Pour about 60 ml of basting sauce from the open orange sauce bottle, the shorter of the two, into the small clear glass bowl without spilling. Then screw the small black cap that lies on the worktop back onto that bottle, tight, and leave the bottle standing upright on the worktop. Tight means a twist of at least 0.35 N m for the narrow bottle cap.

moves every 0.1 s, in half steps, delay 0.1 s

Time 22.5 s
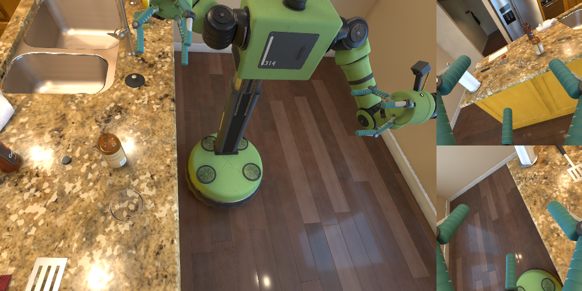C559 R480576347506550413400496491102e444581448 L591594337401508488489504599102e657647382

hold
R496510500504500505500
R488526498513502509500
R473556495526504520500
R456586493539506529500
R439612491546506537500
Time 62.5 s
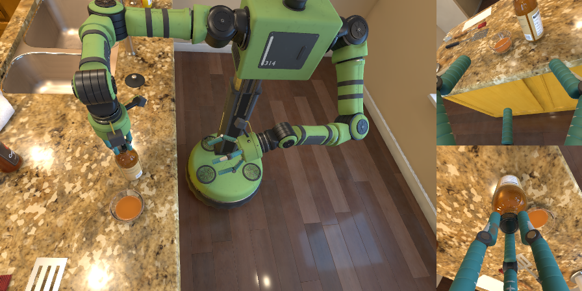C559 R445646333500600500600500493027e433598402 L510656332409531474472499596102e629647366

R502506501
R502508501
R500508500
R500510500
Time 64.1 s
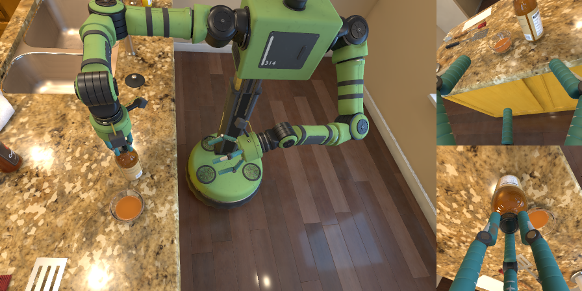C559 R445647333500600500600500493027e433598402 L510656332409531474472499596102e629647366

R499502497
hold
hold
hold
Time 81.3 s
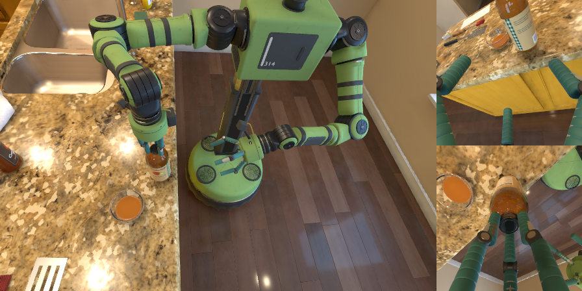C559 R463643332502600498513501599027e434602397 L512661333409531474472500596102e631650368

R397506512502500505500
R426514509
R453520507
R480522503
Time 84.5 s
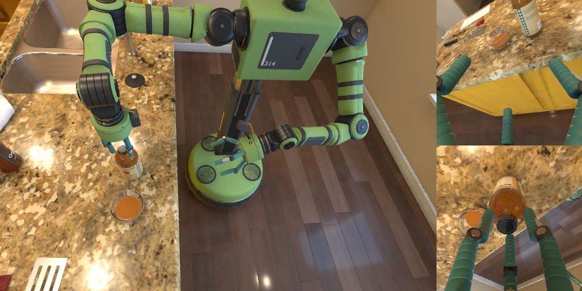C559 R445649334500600500513501599045e433595404 L512661333409531474472500596102e631650369

Re504464500
Re507454499
Re511446497
R500490500
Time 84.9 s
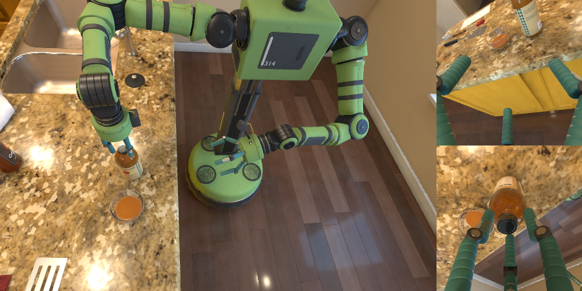C559 R445649334500600500513501599045e434588404 L512660333409531474472500596102e631649369

R501476498e509462500
R501450498
R500426500
R500400500
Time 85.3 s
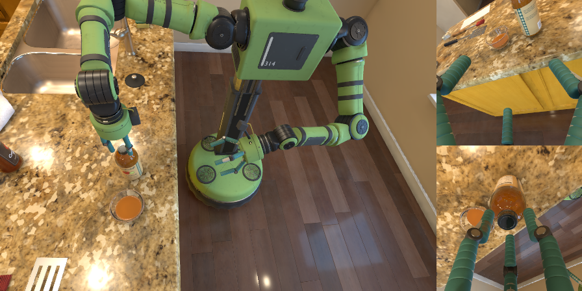C559 R445645334500600499513501599045e436582404 L512661333409531474472500596102e631649369

R499382502
R502384501e521442499
R502402501
R503436499
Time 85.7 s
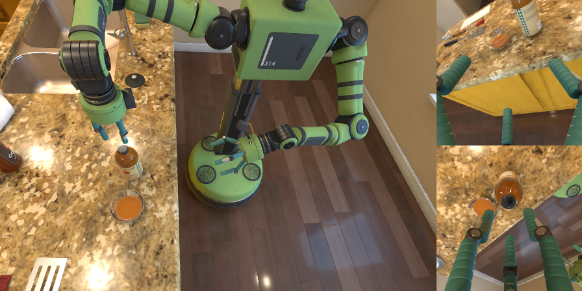C559 R445625334499600499513501599044e439574404 L512660333409531474472500596102e631649369

R501468498
R498490499
hold
hold
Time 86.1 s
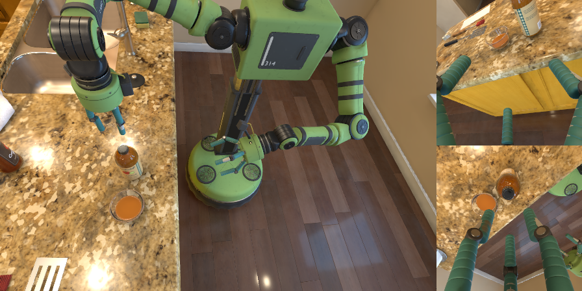C559 R445620334500600499513501599044e440571404 L512660333409531474472500596102e631649369

hold
hold
hold
hold
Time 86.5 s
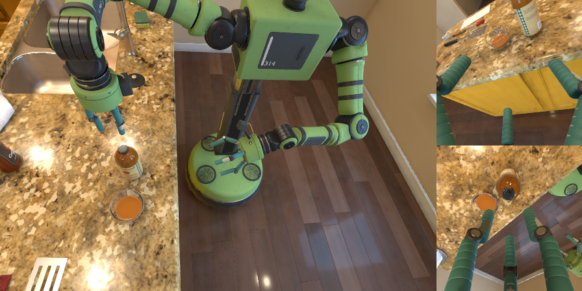C559 R445620334500600499513501599045e440571404 L512660333409531474472500596102e631649369

R498502499
hold
hold
hold
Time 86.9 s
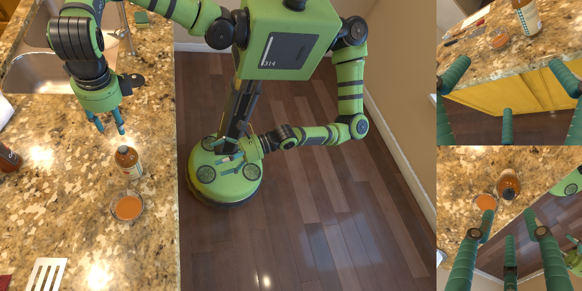C559 R445621334500600499513501599045e440571404 L512660333409531474472500596102e631649369

hold
hold
hold
hold
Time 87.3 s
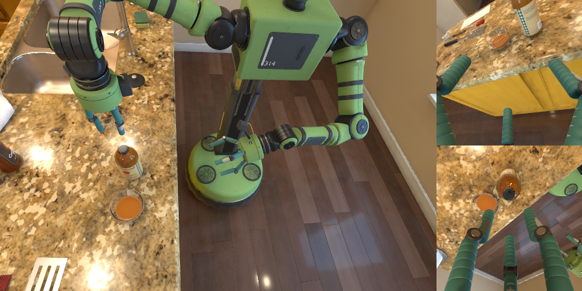C559 R445621334500600499513501599045e440571404 L512660333409531474472500596102e631649369

hold
hold
hold
hold
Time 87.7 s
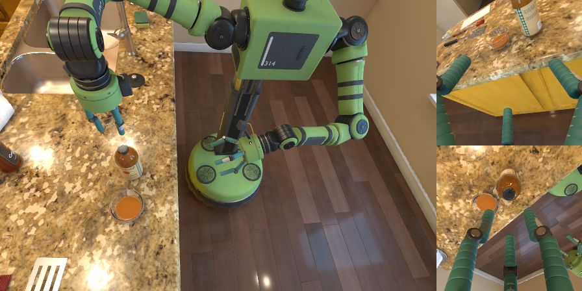C559 R445621334500600499513501599045e440571404 L512660333409531474472500596102e631649369

hold
hold
hold
hold
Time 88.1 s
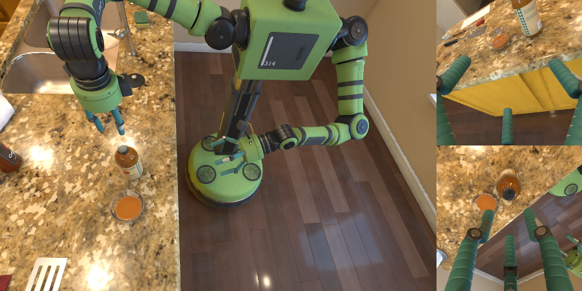C559 R445621334500600499513501599045e440571404 L512660333409531474472500596102e631649369

hold
hold
hold
hold
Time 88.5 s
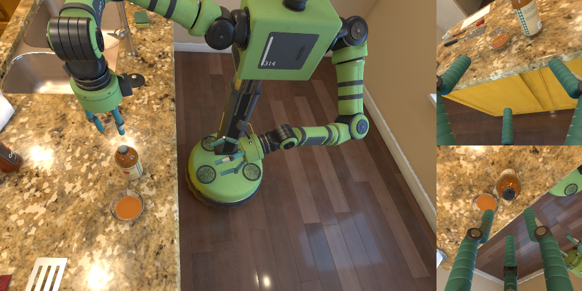C559 R445621334500600499513501599045e440571404 L512660333409531474472500596102e631649369

done
